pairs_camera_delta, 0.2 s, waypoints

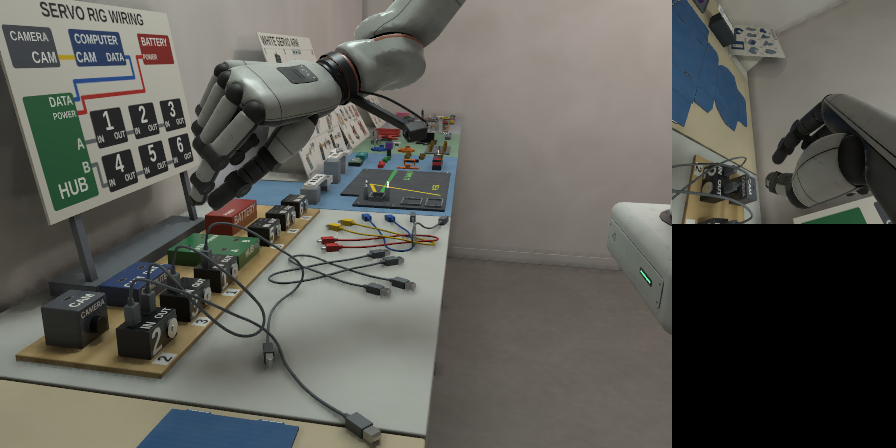R -145 -40 680, -64 74 20, -47 -17 -87, 0, tips 25 52 177, 30 86 178, 8 53 98, -14 52 85, -30 52 80. Base. Camera 344, 1 -96 -28

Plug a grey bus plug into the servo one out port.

position x=+34 y=+9 z=-32 rotation rx=-2.0 ry=+3.8 rz=+4.7 thumb thumb_x=+0 thumb_y=+0 thumb_z=+0 index index_x=+0 index_y=+0 index_z=+0 middle middle_x=+0 middle_y=+0 middle_z=+0 ring ring_x=+0 ring_y=-1 ring_z=+1 little little_x=+1 little_y=+0 little_z=+0 | base forward=+0 left=+0 turn_left=+0.0
